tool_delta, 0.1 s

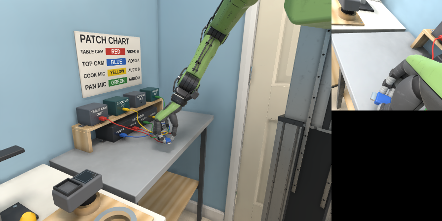R 6 315 674, 11 99 -11, -98 9 -16, 15, tips 15 33 124, 24 62 125, 6 63 124, -10 41 58. Base. Camera 1174, 0 29 96, 100 1 0

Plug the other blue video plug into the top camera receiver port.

R497498469505493510485t502517494i498489496m500494497r500500500 B500500500
